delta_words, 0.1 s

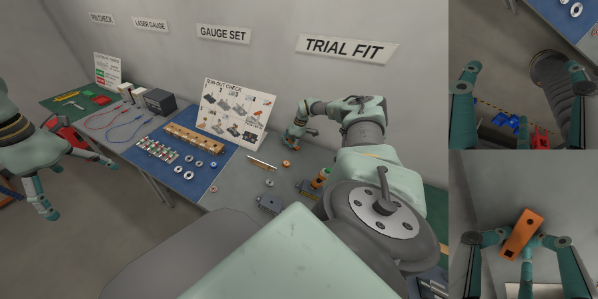R 375 604 602, 1 100 1, -86 1 -51, 20, tips 0 -28 144, 6 12 137, -5 12 137. L -365 323 195, -1 100 0, 83 0 55, 142, tips 0 82 147, 71 -41 147, -71 -41 147. Base. Camera 615, 0 73 68, 100 0 0

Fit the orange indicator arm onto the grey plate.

R left 1 up 1 near 2 tipaway 0 close 15t500532485i484482487m516482488 L right 0 tipaway 0
